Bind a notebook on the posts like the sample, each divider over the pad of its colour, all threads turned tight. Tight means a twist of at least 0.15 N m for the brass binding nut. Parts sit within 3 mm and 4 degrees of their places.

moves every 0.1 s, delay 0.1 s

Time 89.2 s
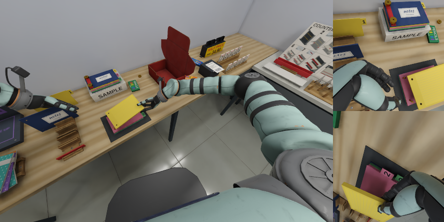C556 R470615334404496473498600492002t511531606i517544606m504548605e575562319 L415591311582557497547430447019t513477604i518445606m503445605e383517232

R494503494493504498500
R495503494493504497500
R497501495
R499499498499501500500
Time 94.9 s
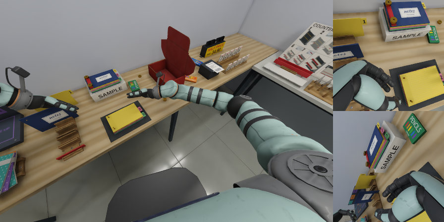C556 R462598338414478454454571553024t513521604i518557605m504557606e576582311 L414590311582557498548430447019t513477604i518445606m503445605e383517231

L473478501507495502500
L459467500510493503500
L447458497513491504500
L438453491515489504500
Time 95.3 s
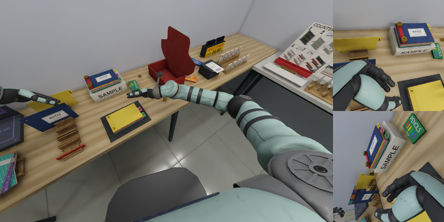C556 R462598338414478454454571553024t513521604i518557605m504557606e576582311 L396577312579560515556441443019t513477604i518445606m503445605e379517219

L432452483517487502500
L429456476519486500500
L431467470520486497500e491535456
L437482467520487494500e491552461
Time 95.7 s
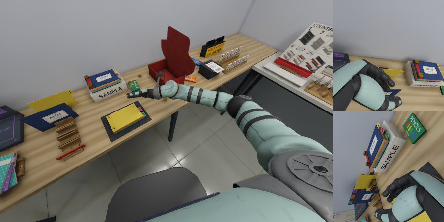C556 R462598338414478454454571553024t513521604i518557605m504557606e576581311 L365558302572551547569457442019t513477604i518445606m503445605e375527197

L448501473519489490500e493565474
Re499501499 L460517483516494496500e496569492
L470527496509501511500e498566511
L478533510503504521500e501560527
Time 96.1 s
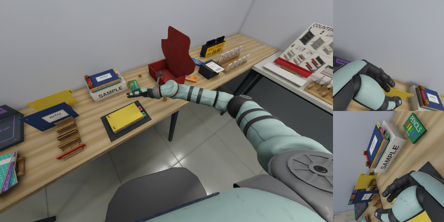C556 R462598338414478455454571553024t513521604i518557605m504557606e577582312 L345564295568538563573470439019t513477604i518445606m503445605e374557193

L487537523500505522500e504555540
L497537534498506521500e507547549
L506533541496507519500e511538555
L515527546495508518500e514528557
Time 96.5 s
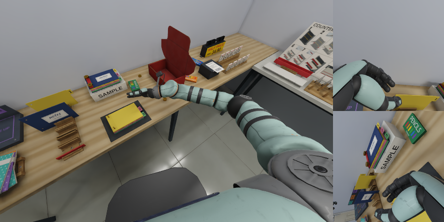C556 R462598338414478455454571553024t513521604i518557605m504557606e577582311 L342582309559559555572491431019t513477604i518445606m503445605e376578213

L522520548495509517500e516519556
L525512545495509515500e516511552
L525506539495508512500e516506545
L522502531496507510500e514502536
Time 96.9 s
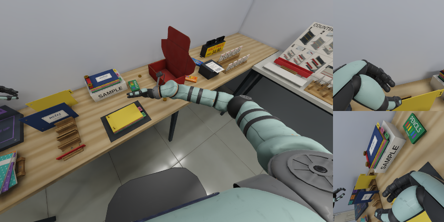C556 R462598338414478455454571553024t513521604i518557605m504557606e577581311 L353590331551576540562500421019t513477604i518445606m503445605e383584235

L517499521498505508500e511500526
L511497512499503505500e507499516
L505497504
hold
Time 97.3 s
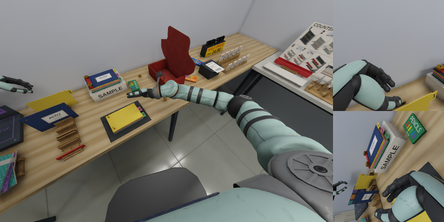C556 R462598338414478454454571553024t513521604i518557605m504557606e577581311 L356590336548580537558503419019t513477604i518445606m503445605e386584243

L501498499
hold
L501499499
L501504499
L502512499
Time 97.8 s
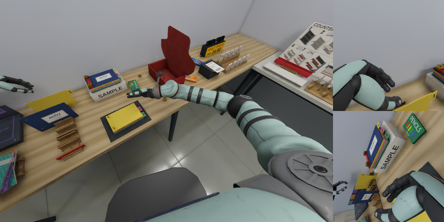C556 R462598338414478454454571553024t513521604i518557605m504557606e577581311 L356592336548580537558503419019t513477604i518445606m503445605e386584243

L502516498
L501517498
L501517499
L501516499500499501500
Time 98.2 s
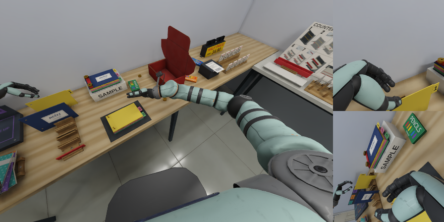C556 R462598338414478454454571553024t513521604i518557605m504557606e577581311 L356600336548580537558503419019t513477604i518445606m503445605e388588242

L501516499
L501515499
L502514499
L502514499
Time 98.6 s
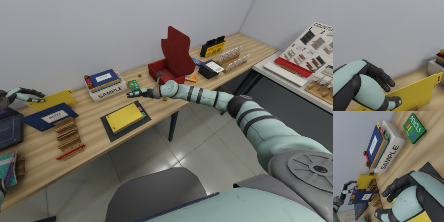C556 R462598338414478454454571553024t513521604i518557605m504557606e577581311 L356608336547580537559503419019t513477604i518445606m503445605e390590241

L501509499
hold
hold
Lt500498500i500503500m500502500
Lt500495500i500506500m500505500
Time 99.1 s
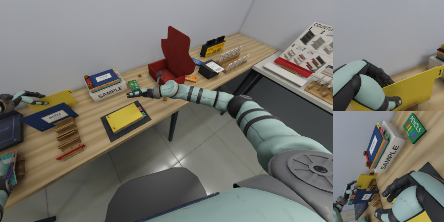C556 R462598338414478454454571553024t513521604i518557605m504557606e577581311 L356610335547580537559503419019t513476604i518445606m503445605e390591241

Li500506500m500505500
Lt500495500i500506500m500505500
Lt500495500i500507500m500505500
Lt500495500i500506500m500505500
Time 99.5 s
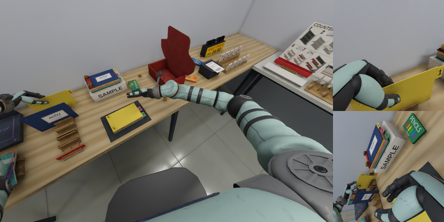C556 R462598338414478454454571553024t513521604i518557605m504557606e577581311 L356610335547580537559503419005t513470605i518453606m503452605e390591241

Lt500495500i500506499m500505500
Lt500495500m500506500
Lt500495500
Lt500495498i500504499m500501499
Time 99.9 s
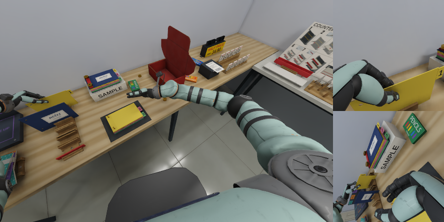C556 R462598338414478454454571553024t513521604i518557605m504557606e577581311 L356610336547580537559503419000t513467605i518456606m503456606e390591241

Lt501491496i499507498m500502498
Lt501487494i499510496m500503497
hold
Lt501487495i499510496m501505498
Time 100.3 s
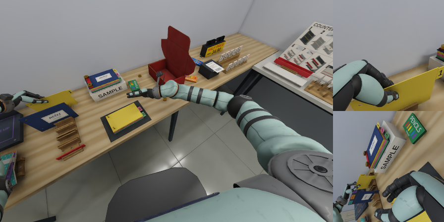C556 R462598338414478454454571553024t513521604i518557605m504557606e577581311 L356610335547580537559503419000t513466604i518457606m503456605e390591241

L501493499
L501487499
L501478499
L502469499
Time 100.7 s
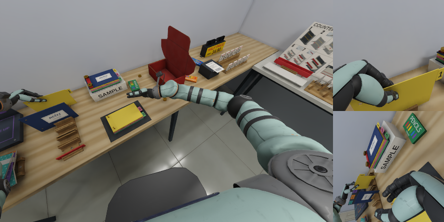C556 R462598338414478454454571553024t513521604i518557605m504557606e577581311 L356606335547580537559503419000t513466604i517457606m504457605e389590241

L502459499
L501451499
L501448499
L503449499499501499500e494477512
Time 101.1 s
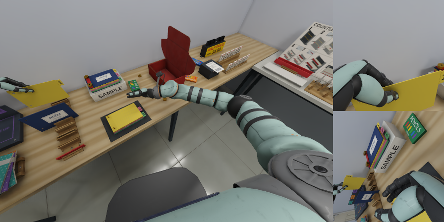C556 R462598338414478454454571553024t513521604i518557605m504557606e577582311 L356586335547580537559503419000t512466604i517457606m504456605e384581242

L516461497496500496500e496483510
L532475495492499494500
L542489494489499492500
L547500493488499490500
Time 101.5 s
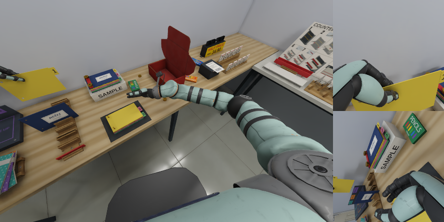C556 R462598338414478454454571553024t513521604i518557605m504557606e577582311 L368575334553580529560489421000t512466604i517457606m504456605e383577244

L549505493487499489500
L549507493487499489500
L549507492487499489500
L549507492487499489500e502499505
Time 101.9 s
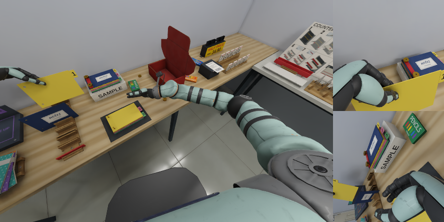C556 R462598338414478454454571553024t513521604i518557605m504557606e577582311 L389578331565575516558465426000t512466604i517457606m504456605e382576243

L550507492487498489500e503499507
L550507492487499489500e503497508
L550507492487499489500e503497510
L549507493487499489500e504498511
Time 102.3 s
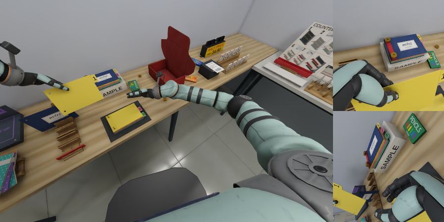C556 R462598338414478454454571553024t513521604i518557605m504557606e577582311 L411581327576565504553443437000t512466604i517457606m504456605e383575245

L542506494488499491500e505499511
L532504495491499493500
L519501496495500495500t503487495
L507499497
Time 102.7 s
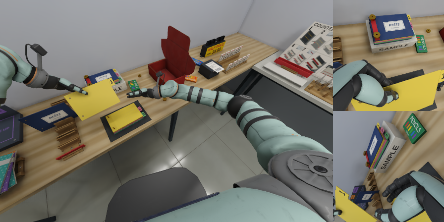C556 R462598338414478454454571553024t513521604i518557605m504557606e577581311 L425583325582557497547430447000t512466604i517457606m504456605e384575248

hold
L501499499
hold
R497495494500502499500
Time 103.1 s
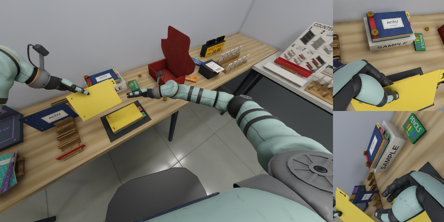C556 R462598338414478454454571553024t513521604i518557605m504557606e577581311 L425583325583556496546429447000t513466604i517457606m504456605e384575248

R491491488500503497500
R489489486500504496500
R488488485499504496500
R488491488
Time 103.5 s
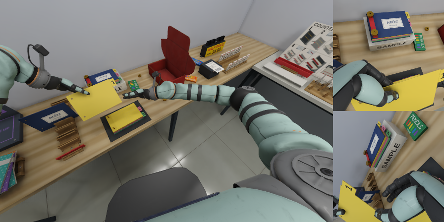C556 R457594332410482460461573555024t513521604i518557605m504557606e575569316 L425583325583556496546429447000t513466604i517457606m504456605e384575248

R487494491500501499500
R486495492
R486495493
R490496495
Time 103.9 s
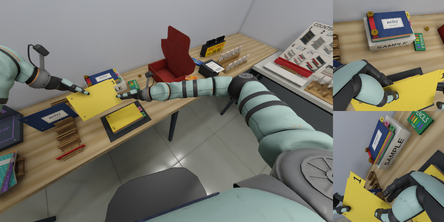C556 R451593329410483460462574556024t513521604i518557605m504557606e569563319 L426584325583556496546429447000t513466604i517457606m504456605e384575248

hold
hold
Rt500502500i500498500m500498500
Rt500505500i500495500m500494500
R501498498i500495500
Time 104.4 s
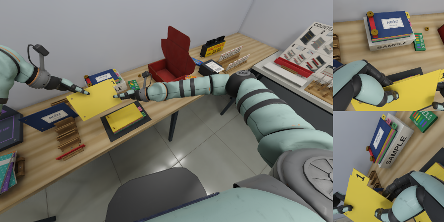C556 R450593329410483460462574555020t513523604i518556605m504555606e568562320 L425583325583556496546429447000t513466604i517457606m504456605e384575248

Rt500504500i500495500m500494500
Rt500504500i500494500m500494500
Rt500504500i500495500m500494500
Rt500504500i500494500m500494500
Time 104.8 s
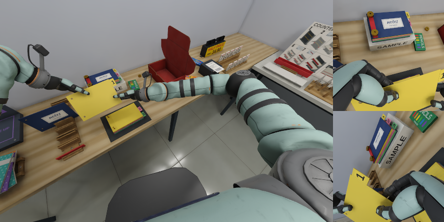C556 R450593329410483460462574555008t513528604i518549606m504548606e568562320 L426583325583556496546429447000t513466604i517457606m504456605e384575248

Rt500504500i500494500m500494499
Rt500504500i500494500
Rt500504500
Rt500502500m500499500
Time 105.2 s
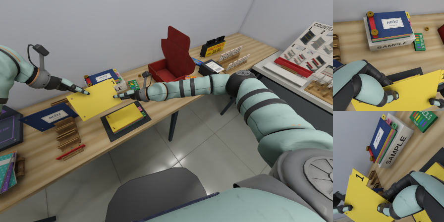C556 R450593329410483460462574555000t513531605i518544606m504543605e568562320 L426583325583556496546429447000t513466604i517457606m504457605e384575248

Rt500504498i499496498m500498499
Rt501509496i499493497m500496498
Rt501513495i499492496m500495497
hold
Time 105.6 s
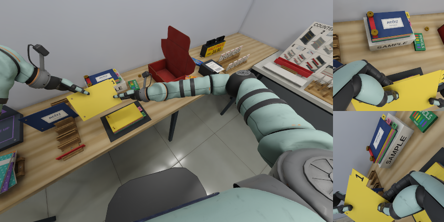C556 R450593329410483460462574555000t513532604i518542605m503542605e568562320 L426584325583556496546429447000t513466604i517457606m504457605e384575248

hold
Lt501492497i500506498m500503498
Lt500499500i500501500m500501500
Ri499492497 Lt500501500i500499500m500499500
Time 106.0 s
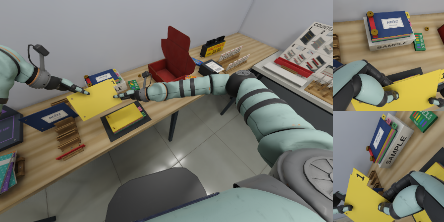C556 R450593329410483460462574555000t513533604i518542605m503542605e568561320 L426584325583556496546429447000t513467604i518457606m504456605e384575248

L500498499t500501500i500498500m500498500
L496495499t500502500i500498500m500497500
L490491499t500502499i500495500m500497500
L484489498t500507499i500487500m500492500
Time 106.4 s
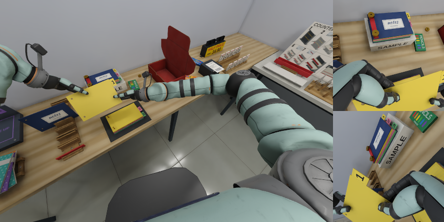C556 R450593329410483460462574555000t513533604i517542605m503542605e568561320 L423582325583556496546429447002t513470605i517457606m504454606e383573248

R502499499499500499500 L482490495t500510499i500482499m500491500
R506502500497500497500 L486500486500499501500t500507500i500488498
R510506501494501495500 L493511478t500502500i500495499e495512479
R515511501491501491500 L496517474500499500500e497517476
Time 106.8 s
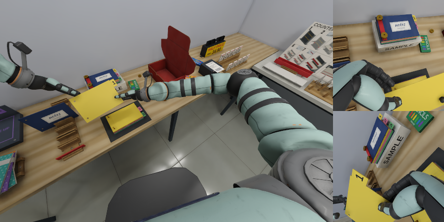C556 R452595330409485462466578552000t513533604i517542605m503542605e569560320 L417583320582557497547429447021t513478604i517443605m504445606e380573241

R520514503488501489500 L497518475i501502501
R521515504487502488500e505485501 L498515479
R522517504487502487500e504485501 L499510485500500500500
R521516504487501488500e503489501 L500505492m499500500
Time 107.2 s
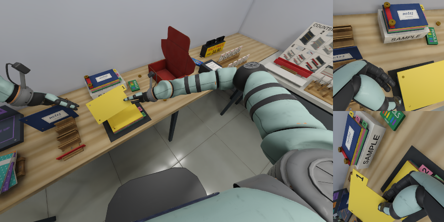C556 R461603332406496466483592536000t513533604i517542605m503542605e572553321 L415590311582557498547429447019t513477604i518445606m504445606e379579232

R521515505487501488500e502492501 L501501497
R521516505487502487500
R520515504488502488500
R517512503490501490500
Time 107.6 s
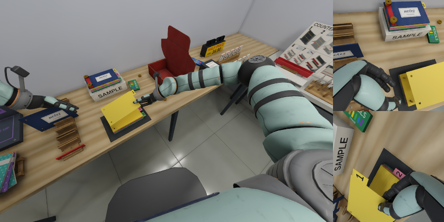C556 R470611334405507468501598517000t513533604i517542605m503542605e573549321 L415590310582556498547429447019t513477604i518445606m503445606e379579230

R512508502493500493500
R506504500496500496500
hold
hold
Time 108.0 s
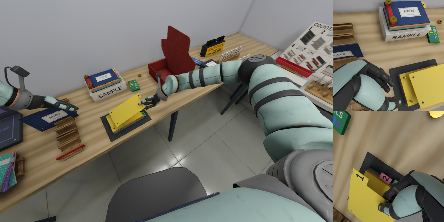C556 R473614335406511468508599510000t513533604i517542605m503542605e572549321 L415590310582556498547429447019t513477604i518445606m503445606e379579231

R501498499
R501498499501500501500
R498500498503501502500
R494502495504502504500
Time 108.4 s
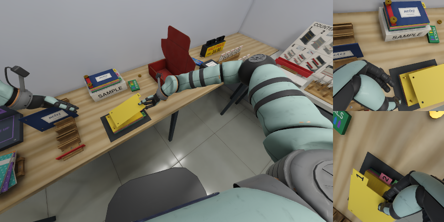C556 R472614335405510469506599513000t513533604i517542605m503542605e572549321 L415590310582556498547429447019t513477604i518445606m503445606e379579231

R489502491503502503500
R486502489
R490502492
R497502497
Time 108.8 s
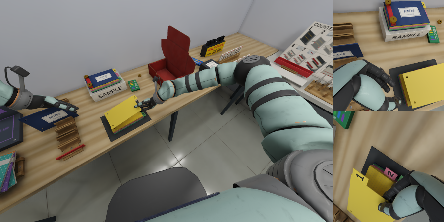C556 R468616332405509471505599514000t513533604i517542605m503542605e569550321 L415590310583556498547429447019t513477604i518445606m503445606e379579231

R501503498t500512496
R502503499
R501502499
R501502499
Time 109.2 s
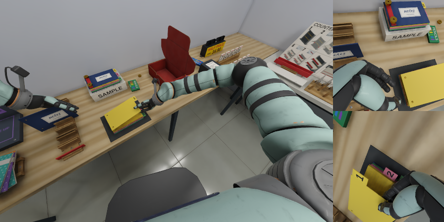C556 R467618331405509471505599514000t512533604i517542605m503542605e568551321 L415590310582556498547429447019t513477604i518445606m503445606e379579231

R501501499
hold
hold
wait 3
R502499500
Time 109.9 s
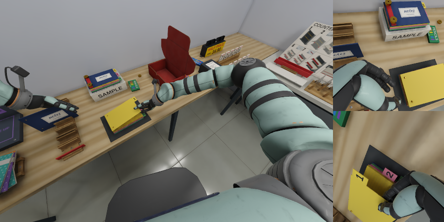C556 R467618331405509471505599514000t512533604i517542605m503542605e569552321 L415590310583556498547429447019t513477604i518445606m503445606e379579231

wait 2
R501498499
hold
R501499499 L496498499501500502500
R501500498 L488498500504500504500
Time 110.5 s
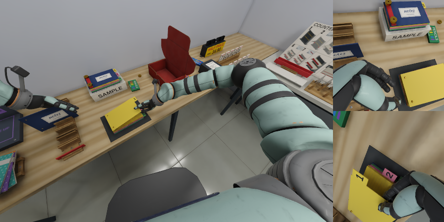C556 R468618332405509471505599514000t512533604i517542605m503542605e569552321 L415590310582557498548430447019t513477604i518445606m503445606e379579230

R500500498501500498500t500506498i500496499m500498500 L479499501508501506500
R500499498501500497500t499500500i500499500m500499500 L471499501511502508500e504511494
R500497498502500495500t500499500i500501500m500501500 L466499501512502509500i500502499m500501499e506513494
R500497499503501492500t500498500i500502500m500502499 L465499502512502510500t500495499i499505499m500503499e506513495
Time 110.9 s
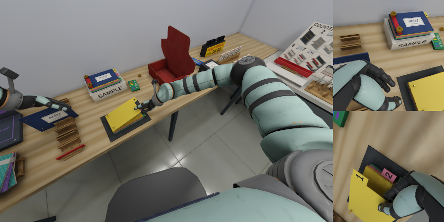C556 R468619331405513471508598515000t512531605i518543606m503542605e566548322 L404591311576565505553442438019t513477604i518445606m503445606e380583227

R500498499501501489500t500498500i500505501m500503500 L466499502512502511500t500500501i500502500m500501500e507514496
R501501500498501488500t500498500i500505500m500503500 L466500502512502510500t500497500i500503500m500501500e508515497
R502502500497502488500t500495499i500510499m500507500 L465500502513502510500t500501501i500498501e509514498
R503502501496502487500t500497500i500511500 L465501502513502511500i500498500e509514500
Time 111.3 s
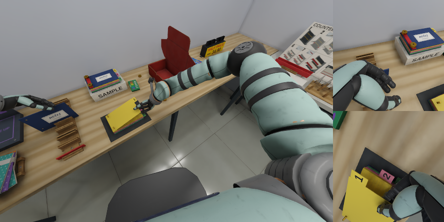C556 R468620332408530473527595514005t512528605i517545606m503546605e557538322 L385592313565574517558466426014t513474604i518448605m503447605e383589225

R504501502497501490500t500499500i500508499m500505500 L466503502512502511500i500498500e511515502
R507501504i500503500 L466507502512502510500e512516503
R512501507499500499500m501502501 L470511501511502509500e512516503
R516501508 L477513501509501508500
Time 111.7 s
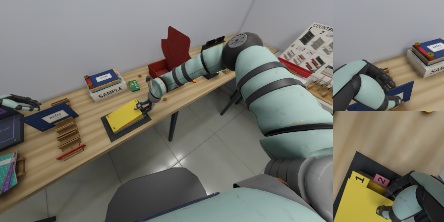C556 R470622334411537473535593511012t512527605i517552605m503550605e556537322 L371595314555579527559486420016t513475605i518446605m503447605e388595225

R519498510t500499500 L486509501506500505500
R523496512 L495503500
R522486511501500501500t500496500i500504500m500504500 L501500499501500501500
R518470508502499503500 L502498499
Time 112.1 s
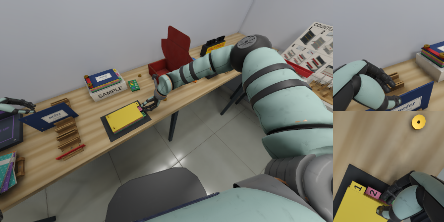C556 R479621338411537473535593511013t512526605i517552606m504552605e564536321 L365598314551580532559495419016t513475605i518446605m503447605e390598225

R510466504504498506500t501496500i500505500m500505500
R499476501507497511500
R492486499508496514500
R490490498509495515500t500499500
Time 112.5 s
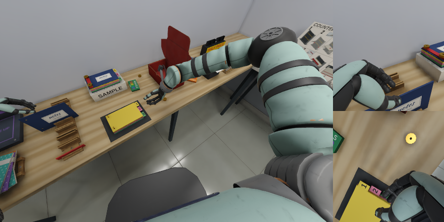C556 R480609341408528472523595520022t513522605i517557606m504557605e572535321 L365598315551580532559496419016t513475605i518446605m503447605e390598225

R489492498509495515500
R489492498509496515500
R489492497509496515500
R489492497509496515500
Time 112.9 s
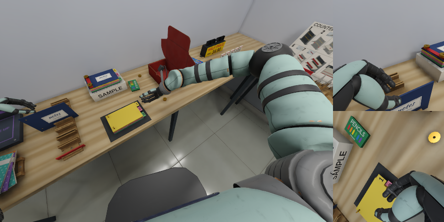C556 R475605340406511468500594533023t513522605i517557606m504557605e578545320 L365598315551580532559496419016t513475605i518446605m503447605e390598225

R489493497508496515500
R488493497508496515500
R488493498509496515500
R488492498509496515500
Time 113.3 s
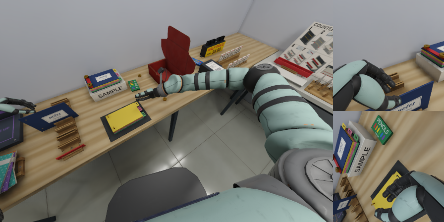C556 R469602339408495462477586544023t513522605i517557606m504558605e580561318 L365598315551580532559496419016t513475605i518446605m503447605e390598225

R488492498509496515500
R488492497508496515500
R492494497506498512500
R497497498503499506500
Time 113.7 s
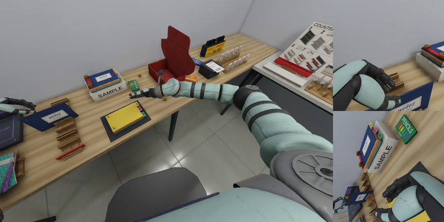C556 R464598338413480455456573553023t513522605i517557606m504558605e578578313 L365598315551580532559496419016t513475605i518446605m503447605e390598225

R500498499
hold
hold
L501506499
